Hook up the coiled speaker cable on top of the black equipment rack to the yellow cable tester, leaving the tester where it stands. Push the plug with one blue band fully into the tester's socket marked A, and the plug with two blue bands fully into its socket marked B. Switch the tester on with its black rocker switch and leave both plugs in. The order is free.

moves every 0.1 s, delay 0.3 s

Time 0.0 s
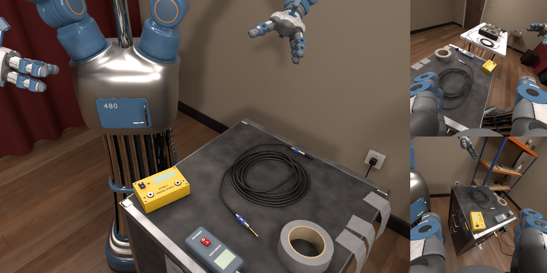C538 R414577404592537514526470408114t500428616i515570617m485570617e353514460 L553583462453539421413468536115t500572616i515429617m485429617e526506510

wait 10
Rt500505503i500497501m500497501
Rt500527508i499485506m500485506
Rt500552506i498469508m500469508
Rt500569492i497460506m500460506
Rt500558484
Rt500537484
hold
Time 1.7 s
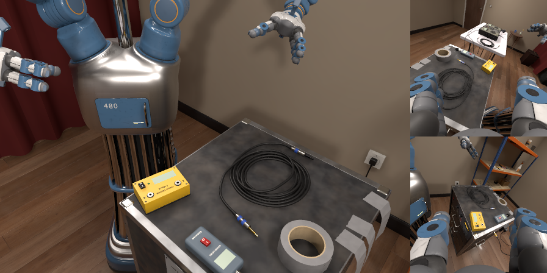C538 R414577404592537514526470408086t500450623i515559622m485559622e353514460 L553583462453539421413468536115t500572616i515429617m485429617e526506510

Rt500506495i500493499m500492498
Rt500501499i501493494m500490493
Rt500496503i502496484m500497484
Rt500493505i503500474m500501475
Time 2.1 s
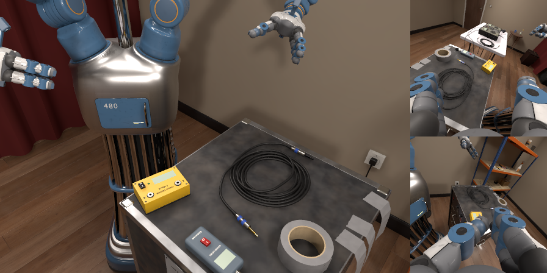C538 R414577404592537514526470408001t500506610i512529625m485529625e353514460 L553583462453539421413468536115t500572616i515429617m485429617e526506510

Rt500496503i502507476m500508477
Rt500497502
Rt500496503
Ri500503497m500503497
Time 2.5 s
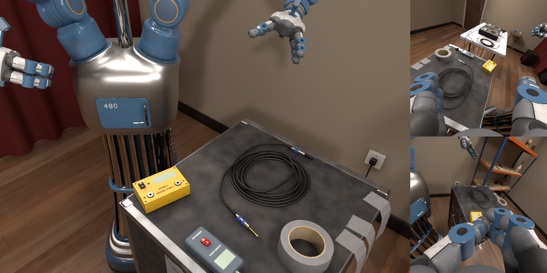C538 R414577404592537514526470408000t500505611i515520611m484519611e353514460 L553583462453539421413468536115t500572616i515429617m485429617e526506510

Ri500502499m500502499
R500502500 L500502500
R500507500e500507500 L500507500e500507500
R500514500m500501500e500515501 L500514500e499515500
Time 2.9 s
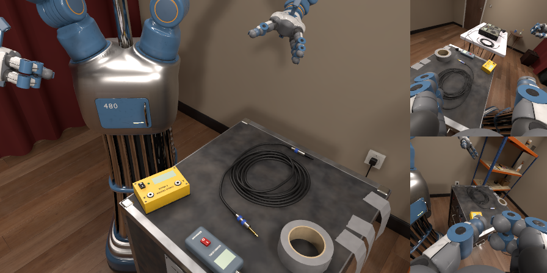C538 R414577404592537514526470408003t500500614i515526596m485526596e353514460 L553583462453539421413468536115t500572616i515429617m485429617e526506510

R500520501e500521500 L500520501e500521500
R500524501e500522499 L500524501e502523500
R500524500e500522498 L500524500e502522500
R500521500e500521499 L500521500e501521500
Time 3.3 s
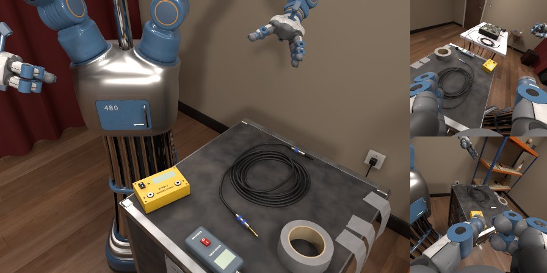C538 R414580404592537514526470408006t500499614i515527595m485527595e353517460 L553586462453539421413468536115t500572616i515429617m485429617e526509510

R500521500e499521500 L500521500e500520500
R500521501e500521500 L500521500e500521500
R500521500e500521500 L500520500e500521500
R500520500e500520500 L500520501e500520500
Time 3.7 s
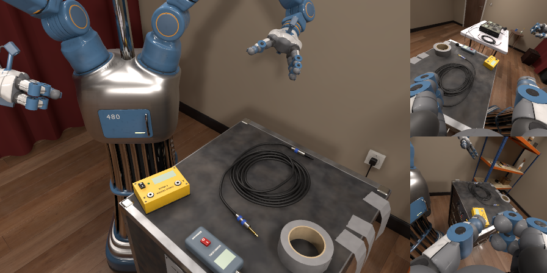C538 R414591404592537514526470408006t500499614i515528595m485528595e353527459 L553597462453539421413468537115t500572616i515429617m485429617e527519510

R500519500e500519500 L500519501e500519500
R500518501e500519501 L500518500e500519500
R500517501e500519501 L500517500e499519500
R500514500e501517502 L500514500e496517500
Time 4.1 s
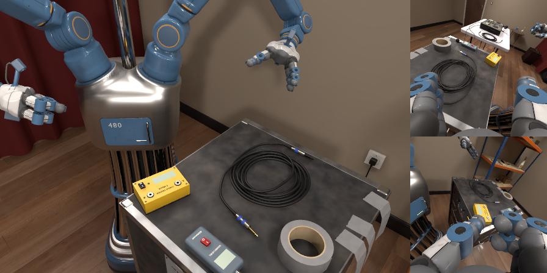C538 R414600404592537514526470408006t500499614i515528595m485528595e353536459 L553606462453539421413468536115t500572616i515429617m485429617e527528510

R500507500e501511502 L500508500e496511500
hold
hold
L500500501
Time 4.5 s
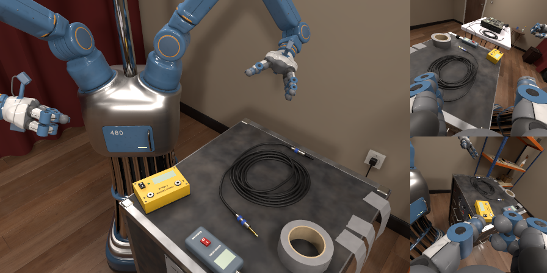C538 R414608404592537514526470408006t500499614i515528595m485528595e353545460 L553614462453539421413468536115t500572616i515429617m485429617e526536510

hold
Li500501500m500501500
L498501498500502498500t500495500i500506500m500506500
L497501493499504496500t500488500i500512500m500512500
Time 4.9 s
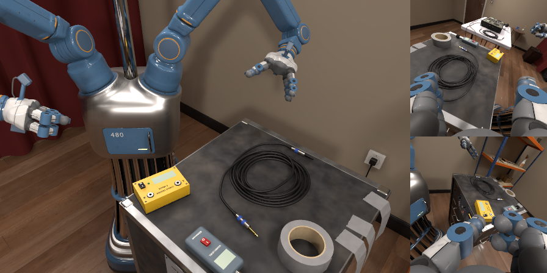C538 R414608404592537514526470408006t500499614i515528595m485528595e353545460 L553614462453539421413468536115t500572616i515429617m485429617e526537510

L495502487499507493500t500488500i500511500m500511500
L494503482499510490500t500490499i500511499m500511499
L492503479499512488500t500490499i500511499m500511499
L491504478499513487500t500489500i500511500m500511500
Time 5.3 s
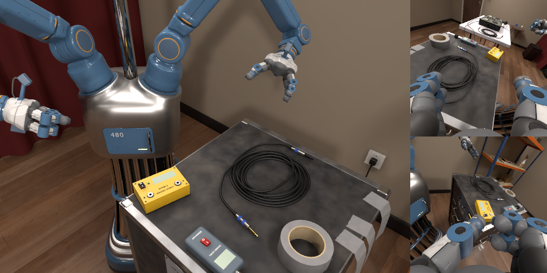C538 R414608404592537514526470408006t500499614i515528595m485528595e353545460 L552614460451540422413472541104t500564617i515438618m485438618e526537510

L492504477499513487500t500488498i500512497m500512497
L492504477499512487500t500488496i500512495m500512495
L491503477499513487500t500488494i500513493m500513493
L491503477499513486500t500488493i500513494m500513494
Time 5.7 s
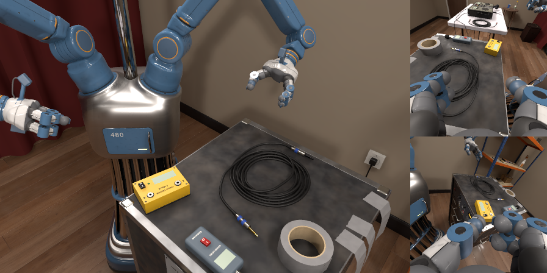C538 R414608404592537514526470408006t500499614i515528595m485528595e353545460 L549616451445548432419489557079t500552616i515450617m485450617e525537507

L491504477499513486500t500488495i500512496m500512496
L491503477499513487500t500489497i500511498m500511498
L491503477498513487500t500490499i500506500m500506500
L491504478498513487500t500494500i500505500m500505500
